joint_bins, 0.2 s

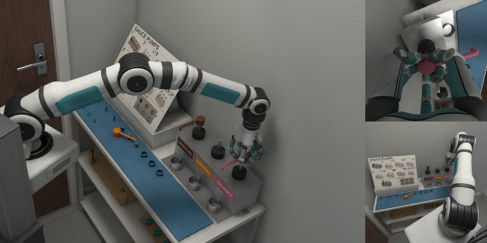R joints 46 59 53 0 68 -133, 561 -510 225, 0 0 -100, 4 100 0, 27, tips 0 -21 145, 20 -6 145, 12 17 145, -13 18 145, -21 -7 145. Torso joints 735. Base. Camera -564 -906 1330, 66 39 -64, 57 -82 9

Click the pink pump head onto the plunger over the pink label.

128 130 128 128 126 128 19 128 128 128 128 128 128 128 128 128 128 128 128 128 128 128 128 128 128 128
